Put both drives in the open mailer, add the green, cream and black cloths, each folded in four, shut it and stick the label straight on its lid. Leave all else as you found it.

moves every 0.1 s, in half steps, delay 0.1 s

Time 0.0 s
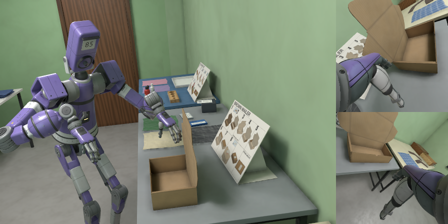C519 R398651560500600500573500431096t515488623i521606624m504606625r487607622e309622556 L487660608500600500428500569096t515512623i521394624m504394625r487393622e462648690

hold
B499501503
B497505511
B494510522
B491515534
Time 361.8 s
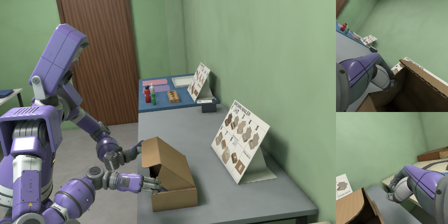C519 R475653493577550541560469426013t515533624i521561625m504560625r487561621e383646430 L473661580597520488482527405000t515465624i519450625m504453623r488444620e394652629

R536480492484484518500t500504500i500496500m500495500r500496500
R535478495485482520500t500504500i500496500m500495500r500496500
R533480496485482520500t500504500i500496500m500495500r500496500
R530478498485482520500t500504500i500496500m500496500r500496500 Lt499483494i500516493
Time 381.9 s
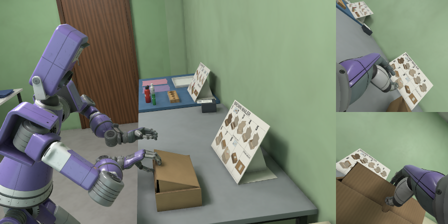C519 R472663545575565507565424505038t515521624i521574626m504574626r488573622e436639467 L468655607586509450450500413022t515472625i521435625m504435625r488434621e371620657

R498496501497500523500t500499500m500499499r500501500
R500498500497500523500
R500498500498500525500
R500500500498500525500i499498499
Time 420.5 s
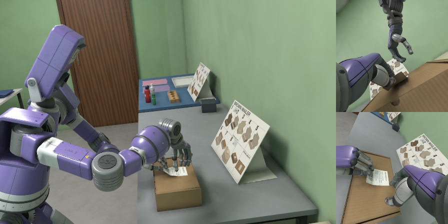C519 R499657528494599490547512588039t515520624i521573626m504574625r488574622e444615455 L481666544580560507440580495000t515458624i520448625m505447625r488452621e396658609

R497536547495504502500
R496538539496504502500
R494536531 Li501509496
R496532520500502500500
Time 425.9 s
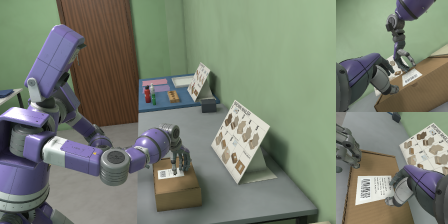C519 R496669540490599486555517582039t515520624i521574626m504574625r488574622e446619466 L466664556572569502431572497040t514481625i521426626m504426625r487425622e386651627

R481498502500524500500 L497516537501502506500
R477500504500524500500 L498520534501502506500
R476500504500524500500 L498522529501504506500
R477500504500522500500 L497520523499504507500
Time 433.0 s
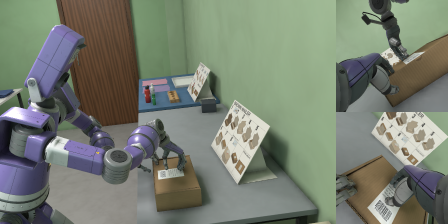C519 R490670550485599495593516533041t515520624i521578626m504574625r488574622e446622474 L466677568568574500426568500041t514481625i521426625m504425625r487425622e381645635

R461508496
R461508496i500496499
R461506496i500496500 Li499500500
R462506498
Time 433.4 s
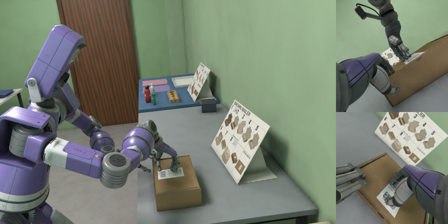C519 R481670549484599495593517533039t515520624i521574625m504574625r488574622e445625471 L466677568568574499426568500040t514481625i521426626m504425625r487425622e381645635

R463506497i500498500 Li499500499m499506499
R463506497i500498500
R461506496i500498500
R459506497e496504491 Li501500500
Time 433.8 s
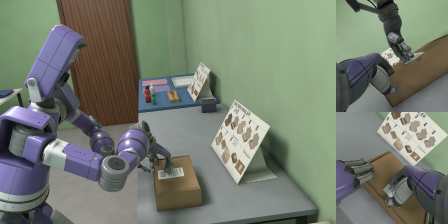C519 R474671548484599495593517533038t515520624i521572625m504574625r488574622e443627469 L466677568568574499426568501040t514481625i520426625m503425625r487425622e381645635

R463504495
R476504487 Lm501506499
R492504477 Lm501506499
R502504471i500501500
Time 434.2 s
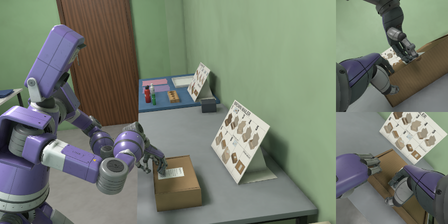C519 R469671547484599495593517533038t515520624i521572625m504574625r488574622e443627467 L466677568568574499426568501040t514481625i521426625m504426625r487425622e381644635

R506504469
R515504480i499502500
R525502493
R533502500i499503500
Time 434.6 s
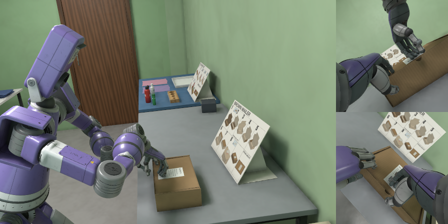C519 R471671542484598494593517533037t515520624i521571625m504573625r488574622e442626462 L466677568568574500426568500040t514481625i521426625m504426625r487425622e381644635

R534502502i500504500
R534502502i500505501
R534502502
R534502502m500502501
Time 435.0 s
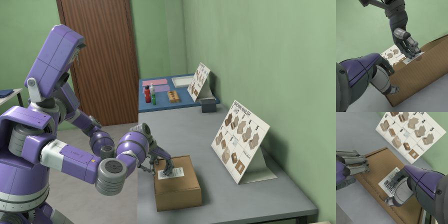C519 R477671543483598494593517533037t515520624i521572625m504573625r488574622e443626464 L466677568568574500426568500040t514481625i521426625m504426625r487425622e381644635

R534502502i500505501
R535502504e508488512
R534502502i500506501m500502500
R531502497i501506501
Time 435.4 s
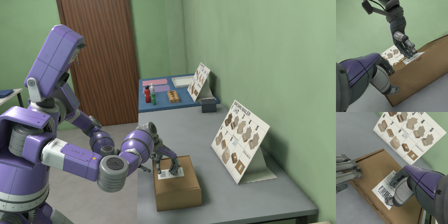C519 R484670543483598494593518533038t515520624i521572625m504573625r488574622e444624466 L466677568568574500426568500040t514481625i521426625m504426625r487425622e381644635

R529502491
R527502488m500499500
R528504485m500499500 Lm500506498
R528504485
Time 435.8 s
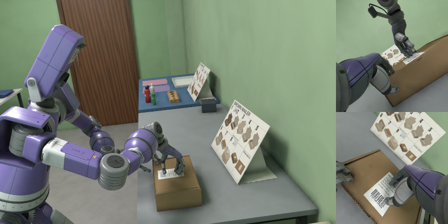C519 R489670542483598494593517534039t515520624i522573626m504574625r488574622e445623466 L466677568568574500426568500040t514481625i521426625m504426625r487425622e381644635

R528504485i499505500
R528504485
R525504487
R504504489
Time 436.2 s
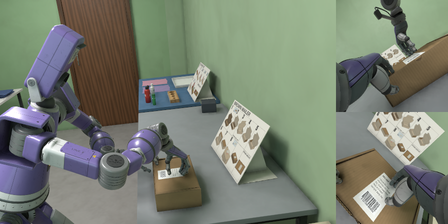C519 R495670539484598495593517534039t515520624i521574625m504574625r488574622e445622466 L466677568568574499426568500040t514481625i521426625m504426625r487425622e381644635

R481504493
R466504493
R461506496i500499500 Lm500505499
R461506496i500497500
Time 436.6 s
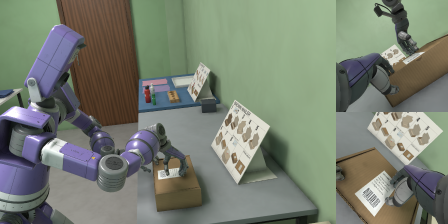C519 R491670538484599495593517533041t515520624i521579626m504574625r488574622e444623464 L466677568568574499426568500040t514481625i521426625m504426625r487425622e381644635

R461506496i500496500
R462506498i500496500e495502485
R462506498i500496500
R463506497i500496500
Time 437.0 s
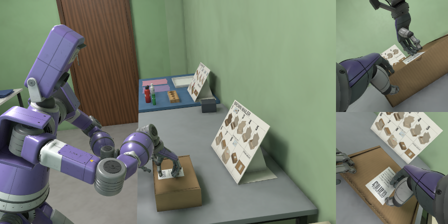C519 R482670537484599495593517533040t515520624i521575625m504574625r488574622e442624460 L466677568568574499426568500040t514481625i521426625m504426625r487425622e381644635

R463506497
R462506498i501497500
R461504496
R463504495i501499500
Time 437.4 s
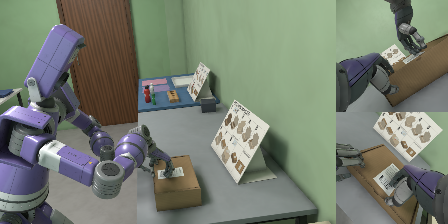C519 R476671537484599495593517533038t515520624i521572625m504574625r488574622e441625458 L466677568568574499426568500040t514481625i521426625m504426625r487425622e381644635

R465504496 Lm501505500
R476504500
Ri500501500
hold
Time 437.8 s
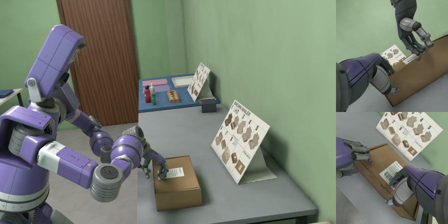C519 R470671536484599494593517533038t515520624i521572625m504574625r488574622e440627456 L466677568568574500426568500040t514481625i521426625m504426626r487425622e381644635

Lm500505499
R500500500t500497500i500505500m500503500r500503500 L500504500t501502500i500497500m500502499r500497500
R499490498t500492500i499512500m500509500r500508500 L497492499t501508500i500492501m500495500r500491500
R501474497t500487500i499519500m500517500r500513500 L496476500t500513500i500486501m500488500r500487500
R502456495t500483500i499519500m500517500r500515500e511474495 L495454504t500517500i500483500m500482500r500484500
R501442493501498497500t500482500i500517500m500517500r500517499e512466492 L495442509t500518500i500484500m500480500r500484499
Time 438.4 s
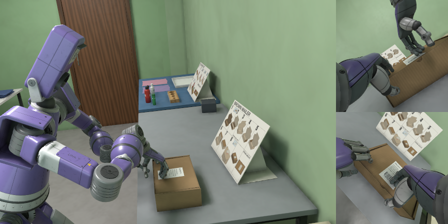C519 R470669536483598494593518533054t515513624i521583625m504582625r488581622e440626456 L466675568567574499426567500053t515487625i521418626m504422626r487418622e381644635

R502434484501494497500t501484500i500515499m500516500r500517500 L494434516501502497500t500518499i500483499m500480500r500485500
R501430473503490497500t500485499i501511499m500513500r500515500 L492430526501506497500t500514498i500488499m500485500r500486500
R503432457502490495500 L491430539500506496500i500493498
R503436444502488495500 L492434550500506496500
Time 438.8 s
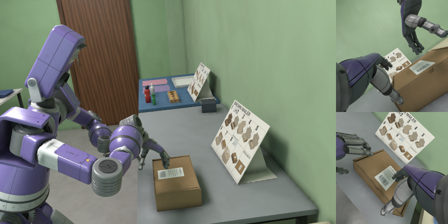C519 R470654532486599495591515538096t515491624i521605624m504604626r487604622e441617450 L464660572568573498427568502096t515511624i522396625m504396626r487396622e380633643

R505440429502488495500 L493438562498506496500
R507444418503488497500 L494444575498506496500
R506456416501490497500 L495456577
R506466421501492497500 L493464571501504497500
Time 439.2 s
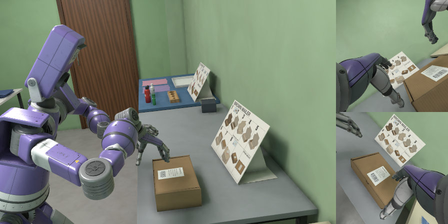C519 R471643519490599495589511545096t515488623i521604625m504606625r487606622e437613439 L463649583570572495428570505096t515512623i522395624m504394626r487394622e374618651

R504478437501494497500e460478446 L492474556
R505484452501496497500 L495482542
R502492475 L499492522500502500500
L500498511
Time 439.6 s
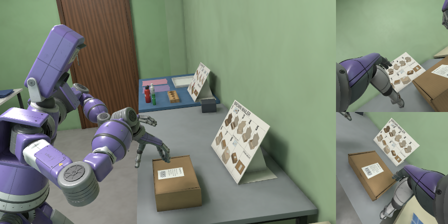C519 R472638506493600496587508549096t515488623i521604625m504606625r487606622e429608428 L461643595570571494429571506096t515513623i522395624m504394626r487394622e366601655

hold
hold
hold
hold
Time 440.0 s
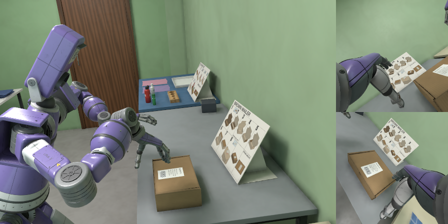C519 R472637504493600496587509549096t515488623i521604625m504606625r487606622e428608427 L461643596570571493429570507096t515513623i522395624m504394626r487394622e365599655

hold
hold
hold
hold
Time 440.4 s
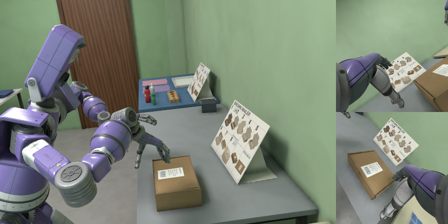C519 R472637505493600496587509549096t515488623i521604625m504606625r487606622e428608427 L461643596570571493429570507096t515513623i522395624m504394626r487394622e365599655

hold
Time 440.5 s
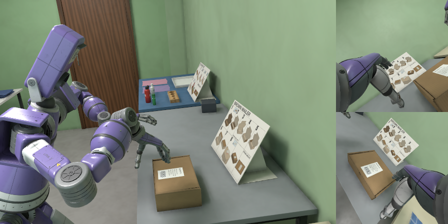C519 R472637504493600496587509549096t515488623i521604625m504606625r487606622e428608427 L461643596570571493429570507096t515513623i522395624m504394626r487394622e365599655

hold
hold
hold
hold
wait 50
done
